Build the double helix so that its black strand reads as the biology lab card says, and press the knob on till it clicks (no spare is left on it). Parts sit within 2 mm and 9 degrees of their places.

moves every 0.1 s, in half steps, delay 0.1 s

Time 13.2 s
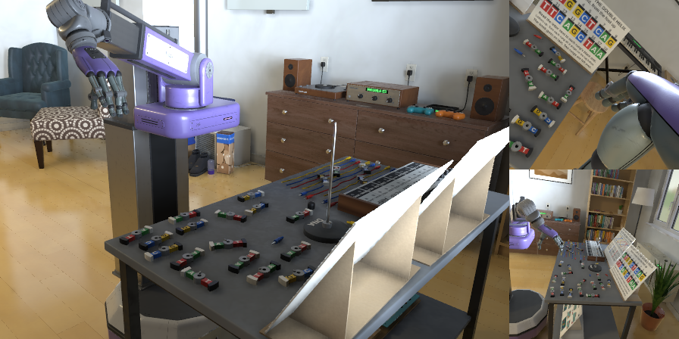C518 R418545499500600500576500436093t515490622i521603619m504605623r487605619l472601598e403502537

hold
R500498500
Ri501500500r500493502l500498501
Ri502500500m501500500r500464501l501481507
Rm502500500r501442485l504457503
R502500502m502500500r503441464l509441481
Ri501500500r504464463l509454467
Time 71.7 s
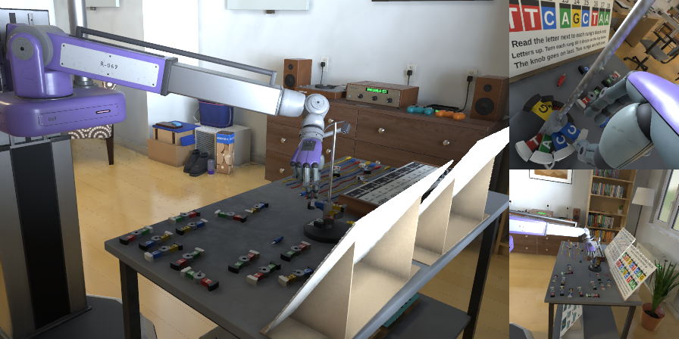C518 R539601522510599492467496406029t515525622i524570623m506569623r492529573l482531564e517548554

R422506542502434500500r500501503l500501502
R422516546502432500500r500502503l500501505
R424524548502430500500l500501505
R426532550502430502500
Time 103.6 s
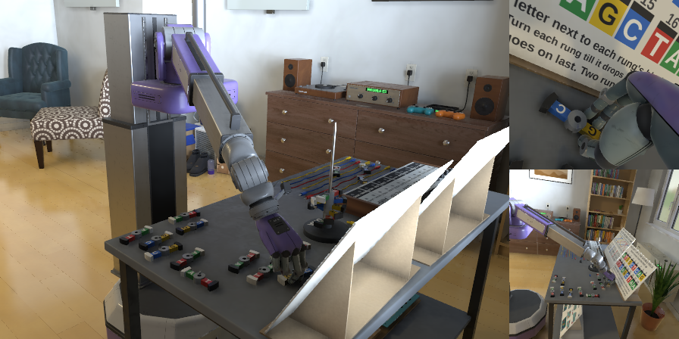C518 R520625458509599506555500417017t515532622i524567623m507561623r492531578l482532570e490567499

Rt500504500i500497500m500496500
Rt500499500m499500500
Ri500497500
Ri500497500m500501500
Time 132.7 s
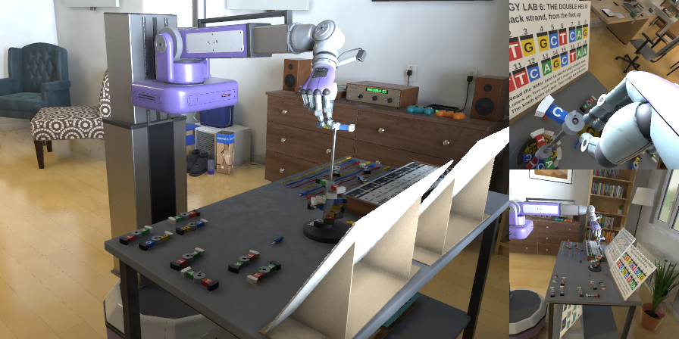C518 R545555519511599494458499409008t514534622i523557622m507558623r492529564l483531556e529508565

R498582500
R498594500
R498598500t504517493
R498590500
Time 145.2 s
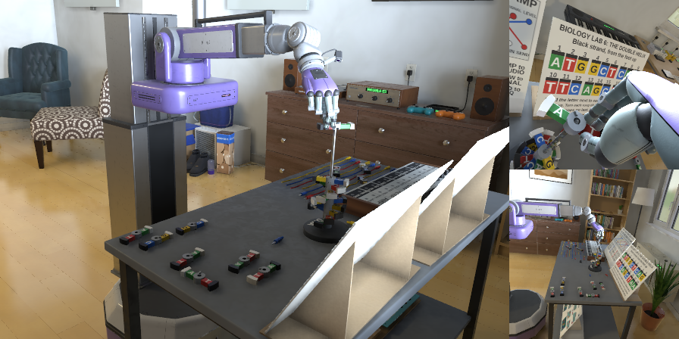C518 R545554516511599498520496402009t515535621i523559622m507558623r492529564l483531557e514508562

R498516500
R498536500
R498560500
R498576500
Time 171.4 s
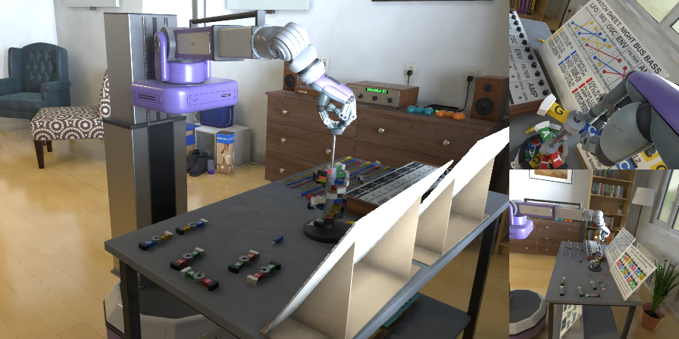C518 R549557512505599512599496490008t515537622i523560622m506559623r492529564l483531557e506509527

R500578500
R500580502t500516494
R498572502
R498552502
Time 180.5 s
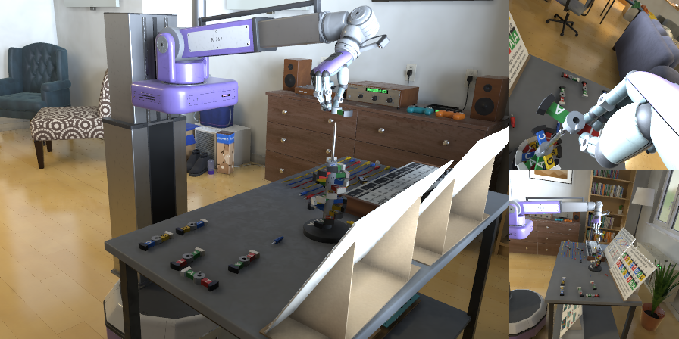C518 R547545522503599488414497450009t515534622i523560622m507557623r492529564l483531556e548499561

hold
hold
R496500498
hold
hold
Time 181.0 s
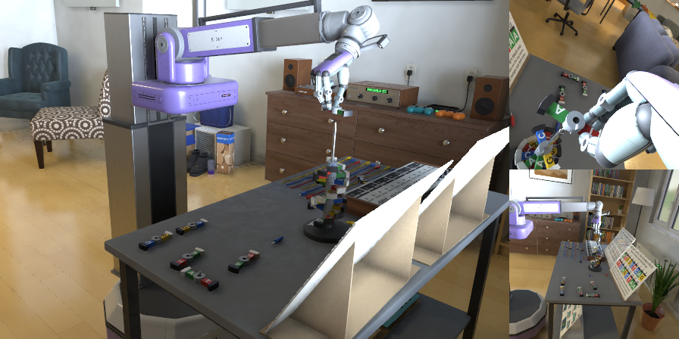C518 R547545522503599489414497450009t515534622i523560622m507557623r492529564l483531556e548499561

R496498500
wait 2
R498516498500498502500
R498532498500496502500
R498538498
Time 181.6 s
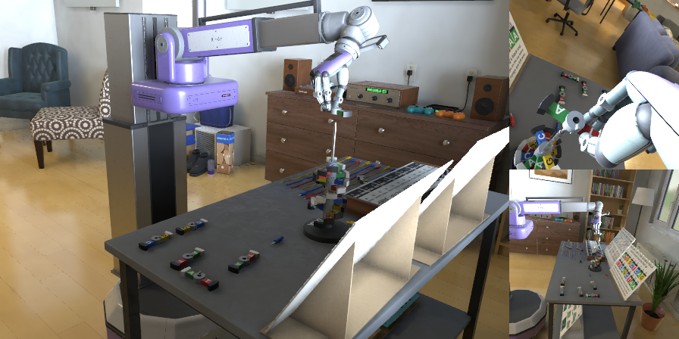C518 R547546522503599489414497450009t515534622i523560622m507557623r492529564l483531556e548500560

R498528500
R498520500
R498512500500500500500
R498506500
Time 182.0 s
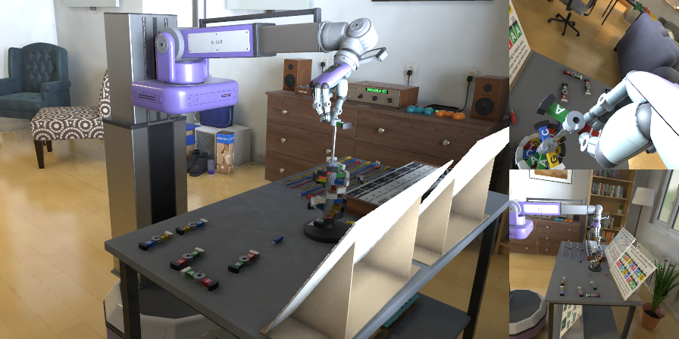C518 R547552522502599489414496448009t515534622i523560622m507557623r492529564l483531556e548506561

hold
R498500500
R498500498
R498502498
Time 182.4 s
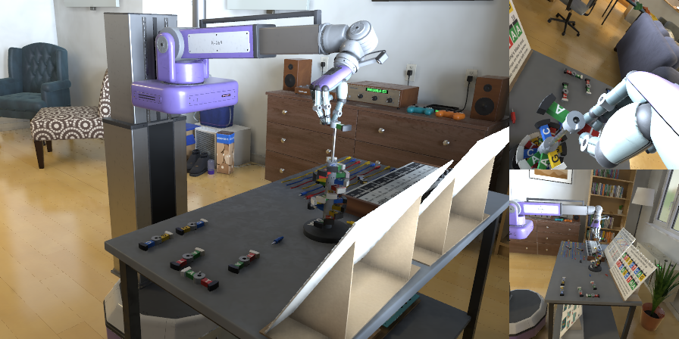C518 R547553522502599489414496448009t515535622i523560622m507557623r492529564l483531556e548507560

R498504500
hold
hold
hold
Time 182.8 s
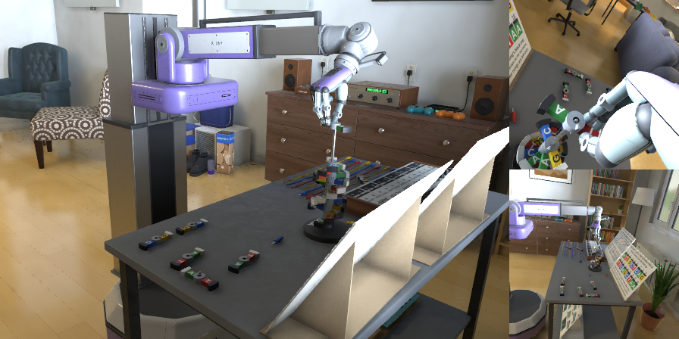C518 R547554521502599489414496448009t515535622i523560622m507557623r492529564l483531556e548508560

R496514500
R496534500
R496556502m498490495
R498568502
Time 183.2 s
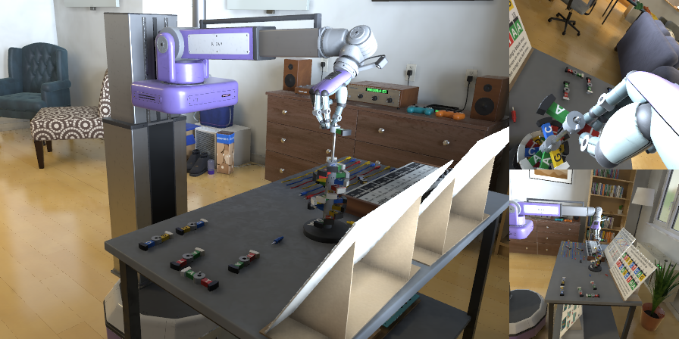C518 R547557521502599489414496448009t515534622i523560622m507558623r492529564l483531556e548510560

R498570500
R498560500t501513495i500498499
R496544500t501515494i500497499m500489495
R496528502t501516494i500495499
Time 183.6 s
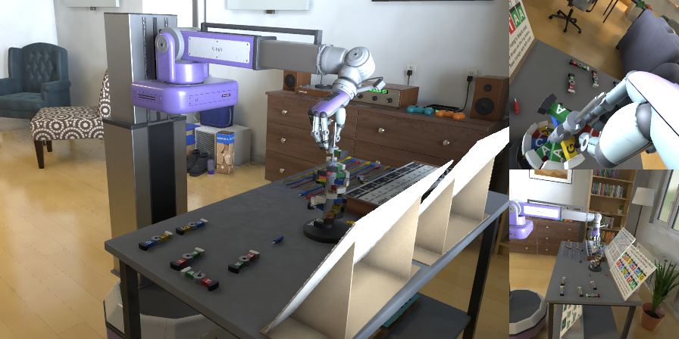C518 R547571521502599489414496448009t515534622i523560622m505557623r492529564l483531556e548521560

R496516500i500496499m500488494
R498510500
hold
hold
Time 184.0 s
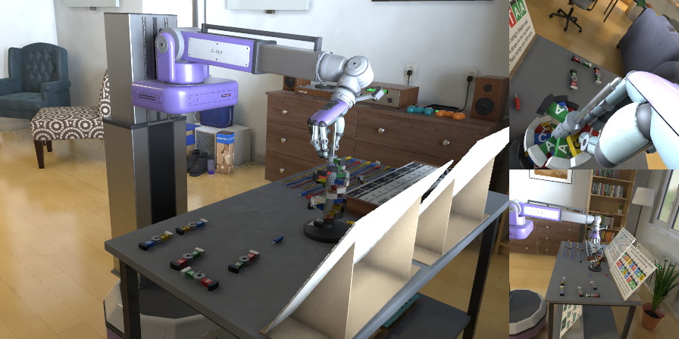C518 R547575521502599489414496448008t515535621i523559622m508557623r492529564l483531556e548525560

hold
Rt500508497i500499500m498494497r500500499
R498496500t499500500i499500500m499500500r500500501l500500501
Rt500499500i500501500m500501500r499500500l499500500
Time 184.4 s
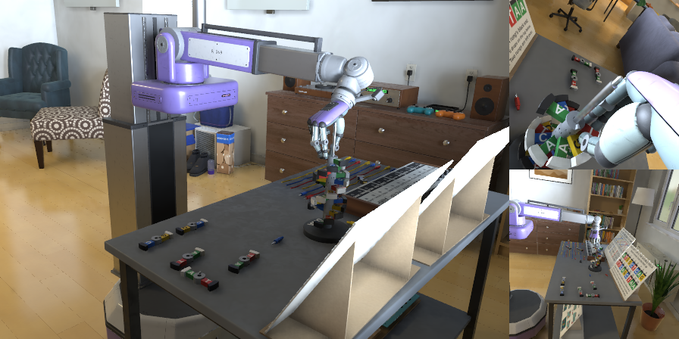C518 R547575522502599489414496448009t515534622i524560622m507558623r492529564l483531556e548525560

Rr500500499l500500499
Rt500500499i500501500m501501499r500500499l501500500
R498496502t500499499i500502500l501500500
R496488502t500495500i500505501m501505500r500500501l500500501
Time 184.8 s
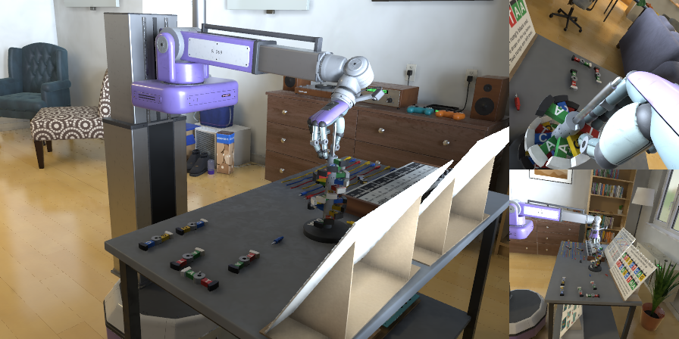C518 R547575521502599489414496448012t515533621i523561623m508560623r492528564l483531556e548525560

R494480504t500492500i500508500m500510500r500501505l500500506
R490472508t500493501i500507500m499509500l499500510
R482468514500502500500t500497501i500504500l500499508
R456472520500514500500m499501500r499502505l500501507
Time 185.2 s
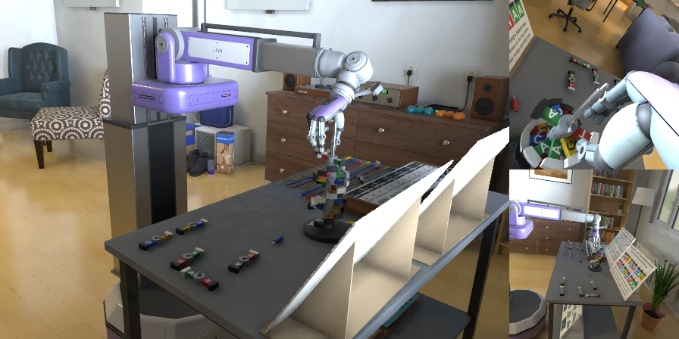C518 R546571523502599489414496448029t515525622i523569624m507569623r492529570l482531563e547523561

R426484522500528500500m499500500r499502505l500502504
R400504520500542498500r499502504l500502504
R386522515502550498500r499501503
R382542509502554498500r500500502l500500503
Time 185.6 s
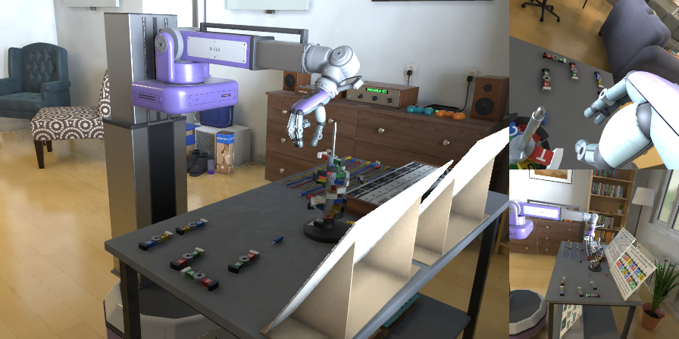C518 R531570526501599488406497467029t515525622i523569623m506570623r491532575l482532568e539520562

R386556501502552500500l500500501
R390566498502550500500r500500501l501500501
R394572496502550500500
R396576496500550500500
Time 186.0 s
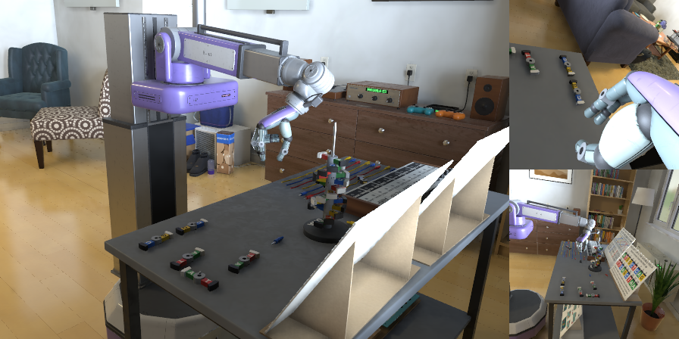C518 R509581527498599490400498501029t515525622i523569623m506570623r491532578l482532570e524528555

R398578494500548500500
R398580494500548500500
R398580494500548498500
R400580494500550498500
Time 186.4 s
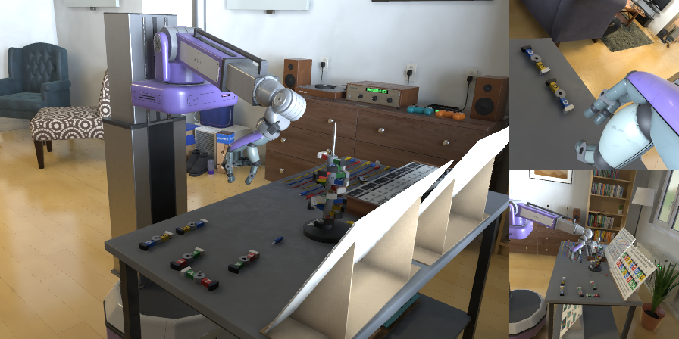C518 R490597525495599491406499533029t515525622i523569623m506570623r491532578l482532570e508541546

R402578494500550500500
R412570494500546500500
R426560496500538500500
R444544498500530500500
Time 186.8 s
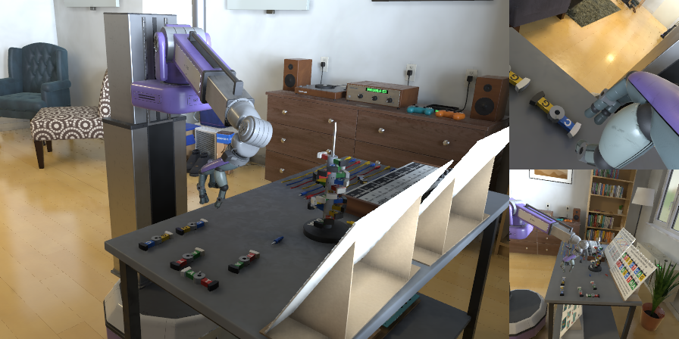C518 R471612524494599492421500561029t515525622i523569623m506570623r491532578l482532570e491554536

R464530498500520500500
R480516498498510500500
hold
hold
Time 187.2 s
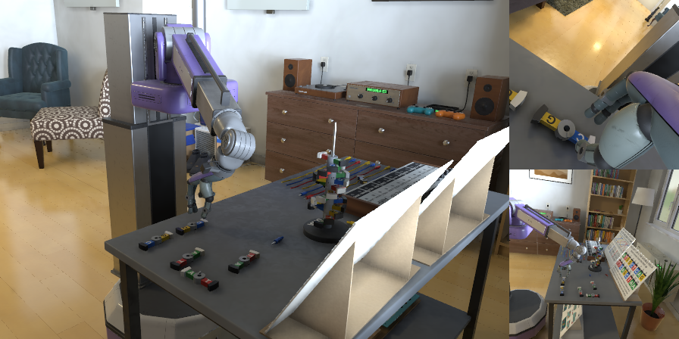C518 R465617523493599492429500570029t515525622i523569623m506570623r491532578l482532570e483560532

R500498502500500500500
hold
R500498500
hold
R502498500
R502498500
hold
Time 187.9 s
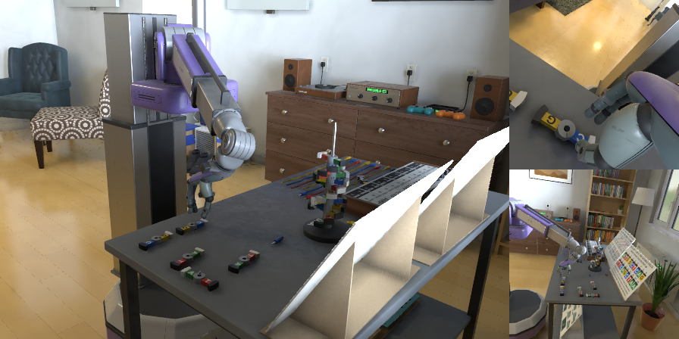C518 R465617523493599492429500571029t515525622i523569623m506570623r491532578l482532570e483560532

hold
hold
R500510496t500505500i500494500m500497500
R502520492500502500500t500506500i500493500m500495500
R502528492t500506500i500492499m500495500
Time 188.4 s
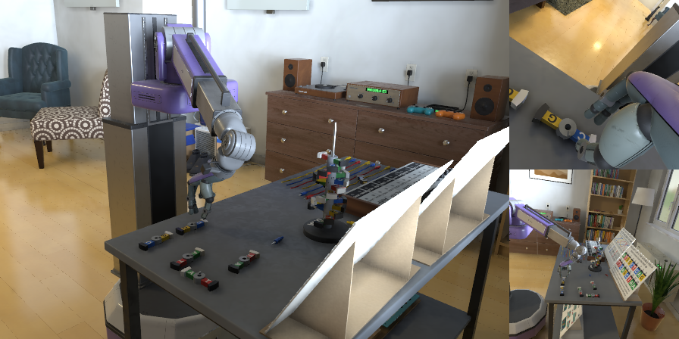C518 R465618523493599492429500571024t515528622i523566623m506568623r491532578l482532570e483560532

R500528498t500505500i500494499m500495500
R498526502t500505500i500495499m500495500
R498520502t500505499m500495500
Rt500505500i500496499m500495500
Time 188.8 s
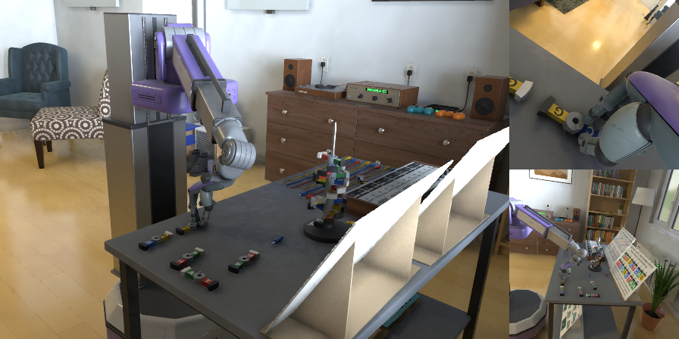C518 R465623522492599493430500571010t515534622i523558622m506561623r491532578l482532570e483565531

R500508498t499500500i500501500m500495500
Rt500501499m500494499
Rt500506498i500499500m500498499
Rt501514495i500495499m499496498r500499497l501500498
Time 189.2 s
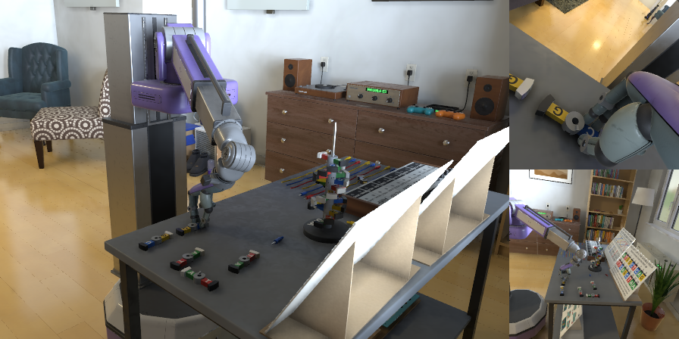C518 R465625522493599493430500571011t515533623i523559622m507558623r491532578l482532570e483566530

Rt502520492i499492498m499493496r500499496l502499496
Rt502521492i498491498m499491496r500499496
Rr500499496l502499496
R500500500r500499496l501499496
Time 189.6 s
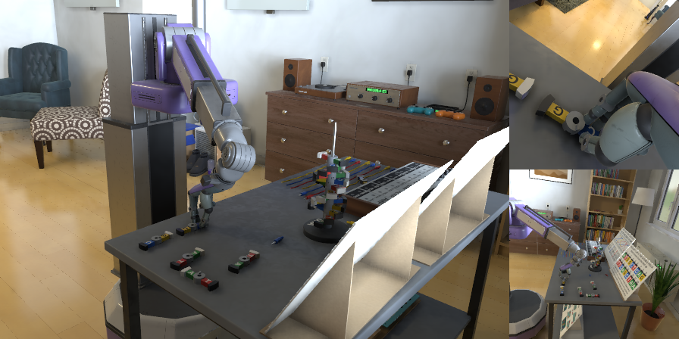C518 R465625522493599493430500571008t515535622i523558622m506558623r492531574l483531566e483566530

Rr500499496l501499496
Rr500499496l501500496
Rr500499496l501500497
Rr500499496l501500497
R500498500r500499496
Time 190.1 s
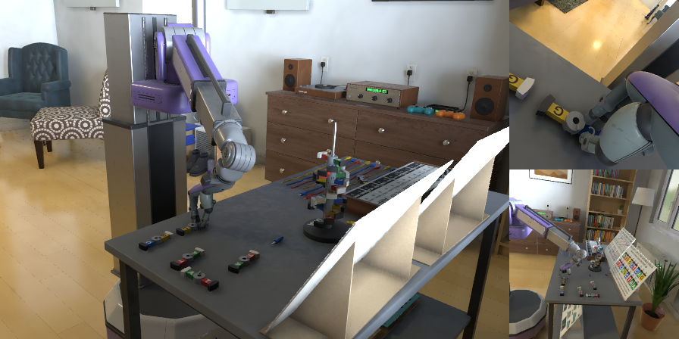C518 R465625522493599493430500571008t515535622i523558622m506558623r492529569l483530560e483566530

R500492500
R500478500r500500496l500501499
R500462500
R512448500500490500500
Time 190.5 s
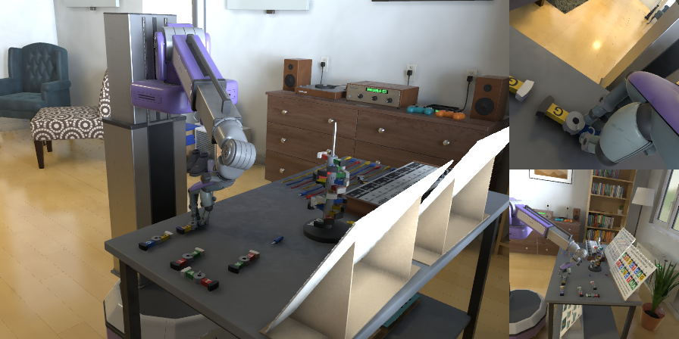C518 R466622522493599492430500571008t514535622i523558622m506558623r492529565l483530557e483565530

R534436498500472500500
R558424496500454502500
R574414494500442502500
R584408492500436502500
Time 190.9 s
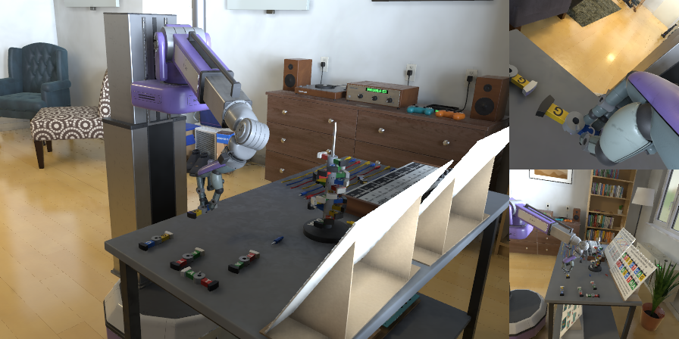C518 R473609521494599491416500555008t514535622i523558622m506558623r492529565l483531557e489555534

R588404492500436500500
R590404490500436500500
R588404490500438500500
R588402490500438502500
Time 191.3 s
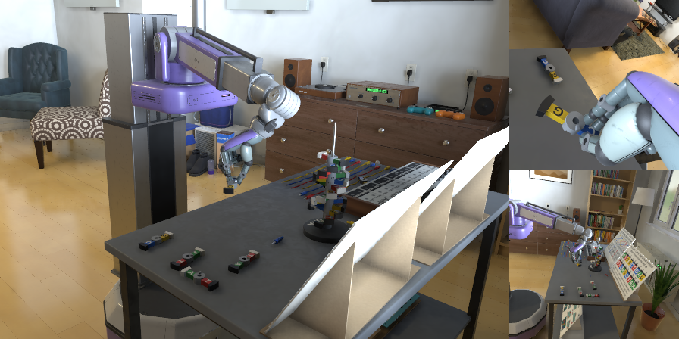C518 R491591520498599490401499515008t514535622i523558622m506558623r492529565l483531557e505539544

R588400490498438502500
R590400490498436500500
R590402490498436500500
R590404490498436500500
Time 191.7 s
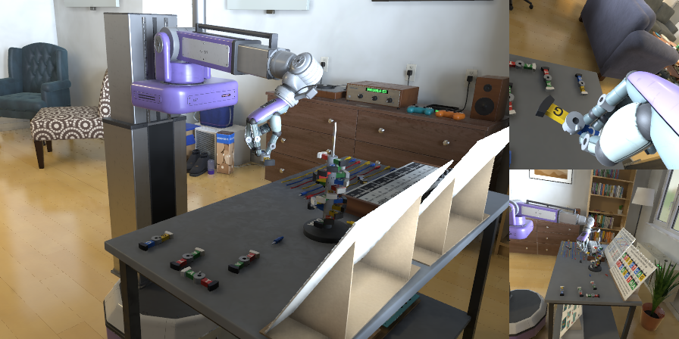C518 R508571518501599490404498473008t514535622i523558622m506558623r492529565l483531557e516523552

R590406492498436500500
R592412496498434500500
R596418500498432500500
R592434504498434498500
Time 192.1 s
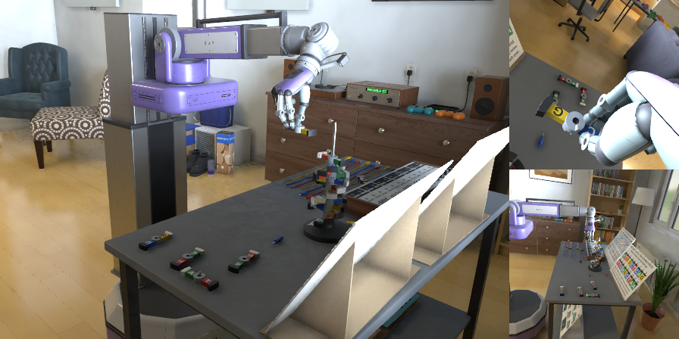C518 R526554517505599490424497435008t514535622i523558622m506558623r492529565l483531557e524508560

R586452506498438498500
R570470508498450498500
R550484510500464498500
R530492506500478498500
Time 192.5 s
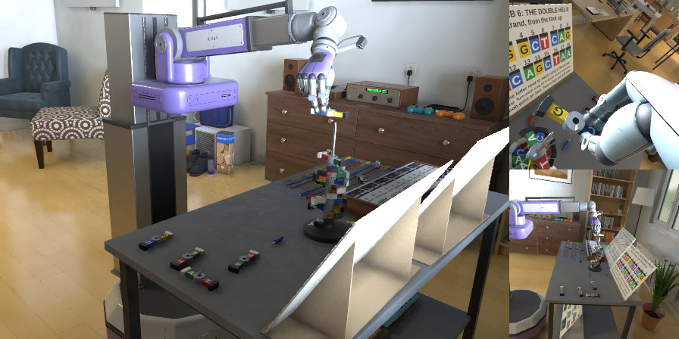C518 R542545518508599492453497412008t514535622i523558622m506558623r492529565l483531557e529500565

R512496504t503519492i499491497r500500498
hold
hold
hold
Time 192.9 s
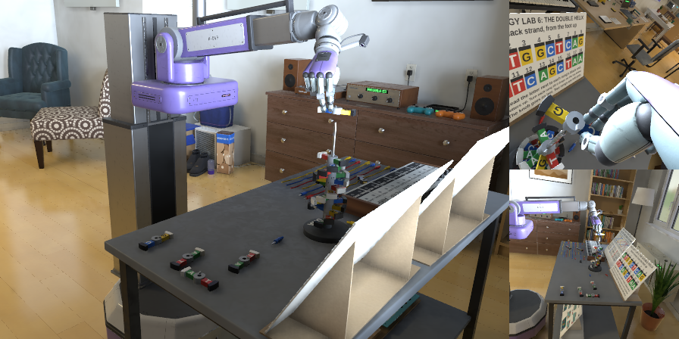C518 R545545519509599493459497409008t515535622i523558622m506559623r492529564l483531557e530500566

hold
hold
hold
R496500500
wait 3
R498514500500502500500
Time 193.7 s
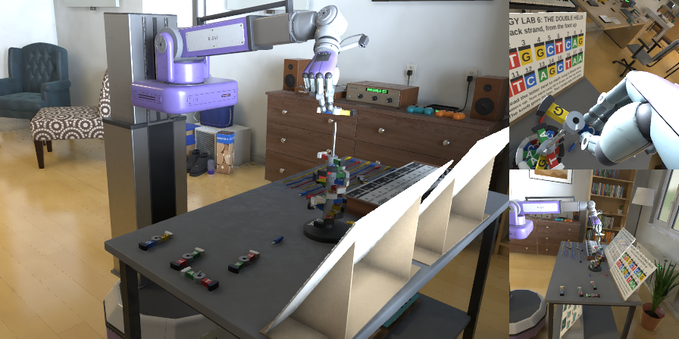C518 R545545519509599493459497409008t515535622i523558622m506559623r492529564l483531557e530500566

R498530500502504500500
R498536500502504500500
R498532500
R498520500
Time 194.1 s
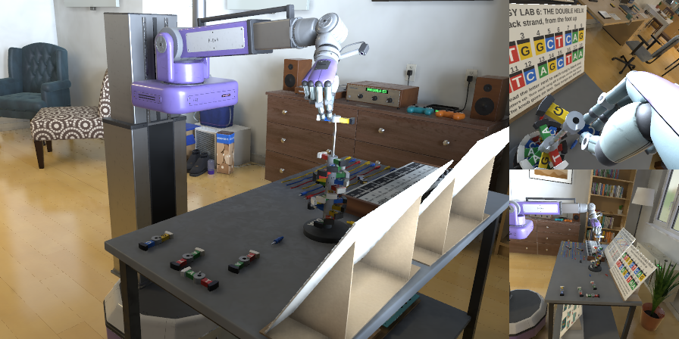C518 R545551519509599494457498410008t515535622i523558622m506559623r492529564l483531557e530504566

R498512500
R498506500
hold
R498502500t503518493m499490495
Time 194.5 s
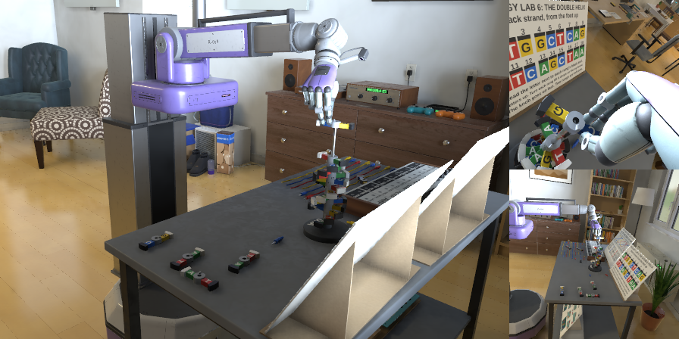C518 R545553519509599494457498410008t515535622i523558622m506559623r492529564l483531557e530506566

hold
R498502500
R498502500
R498502500
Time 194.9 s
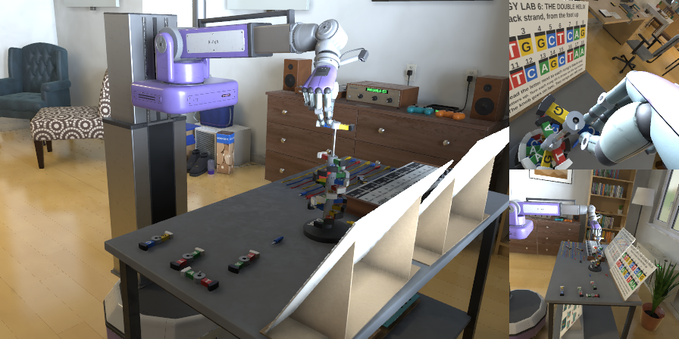C518 R545554519509599494457498410008t515535622i523558622m506558623r492529564l483531557e530507566

hold
hold
R498522500
R498546500
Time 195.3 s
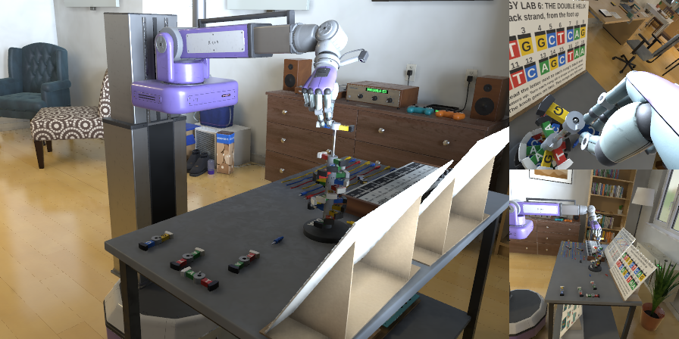C518 R545554519509599494457498410008t515535622i523558622m506558623r492529564l483531557e530507566

R498566500
R498570502
R498560502
R498540500
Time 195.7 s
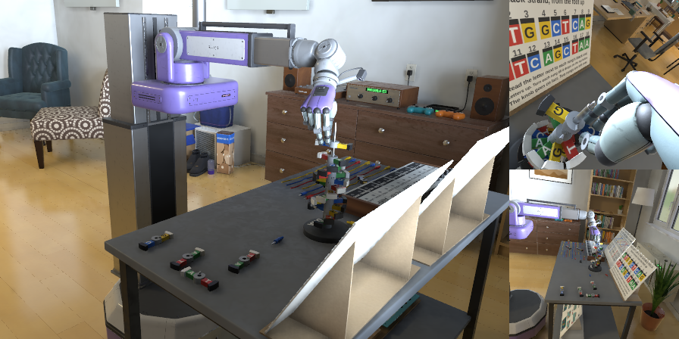C518 R545567519509599494457498410008t515535622i523558622m506558623r492529564l483531557e530517566

R498522500
R496512500
hold
R498500500
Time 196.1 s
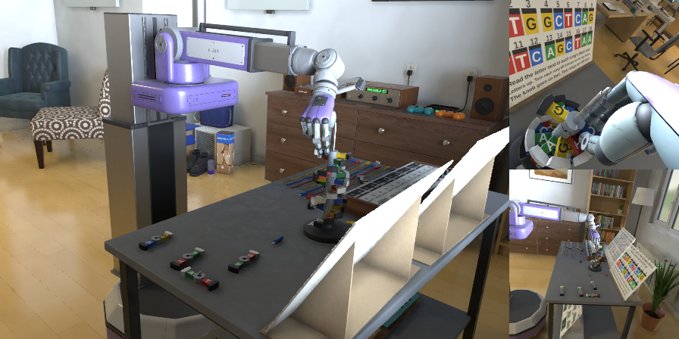C518 R545572519509599493457498410008t515535622i523558622m506558623r492529564l483531557e530522566

hold
hold
Rt501509497i499495499m500496498r500500499
R498498500t500499500i500499500m501500500r500500499l499500500
Ri500501500m500501500r499500500l500500499
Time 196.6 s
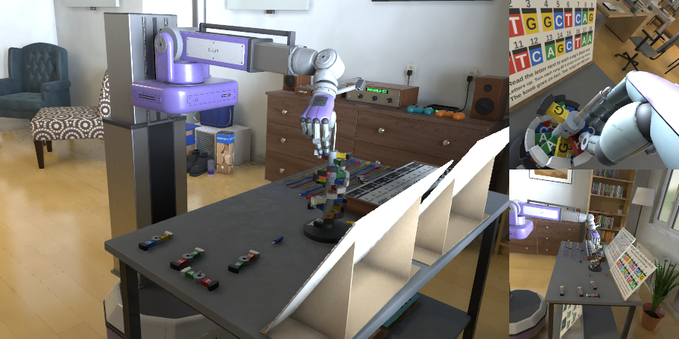C518 R545572519509599494457498410009t515535622i523559622m506559623r492529564l483531557e530522566

R498498500r499500500l501500500
Rt500500499i500501500m499501500r500500501l501500500
R498494500t500499500i500502500r501500500
R498488502t500495500i501509501m500505500r500500501l500500501
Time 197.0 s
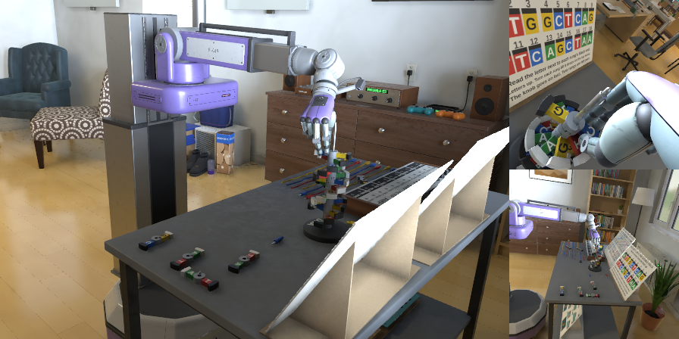C518 R545572519509599494457498410012t515533622i523560622m506560623r492529565l483531556e530522566

R496482502t500491500i501513500m500511500r500500503l500500506
R488474504t500493500i500510500r499501509l500499507
R474470506500504500500t500497500i500504500m500504500l500501507
R446476504500518500500i500499500l500501504
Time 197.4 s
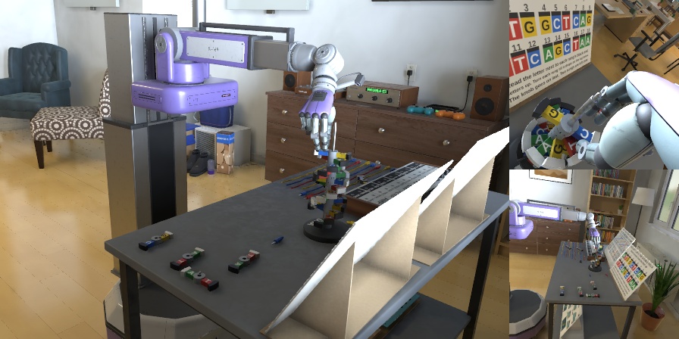C518 R544568519509599494457498410031t515525622i524572623m506570623r492529571l482530562e530519566

R420490500500536500500i500498500r500501503l500501503
R394510496502550500500i500498500r500501503l500501502
R384526491502558500500r500501503l500501502
R378542485500562500500i500499500r500501503l500501505
